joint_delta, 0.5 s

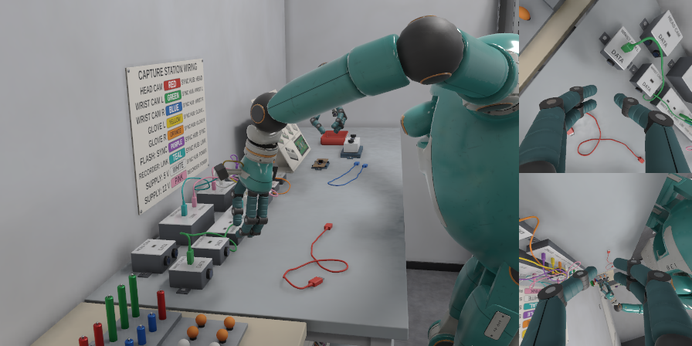R joints 67 91 -64 92 -33 77 16, 414 -308 1003, -12 74 -67, -97 7 25, 23, tips 0 -21 145, 12 19 147, -12 19 147. L joints 92 92 -95 104 -84 50 -20, 494 396 927, 30 -11 -95, 60 -75 27, 24, tips 0 21 145, 12 -20 147, -12 -20 146. Torso joints 473. Base. Camera 201 1360 1275, 25 -94 -24, -97 -25 -3

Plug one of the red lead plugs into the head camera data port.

R500500500500500500500499t500501499i500500500m500500500 L463479506391758649475501t500501501i500500500m500500500
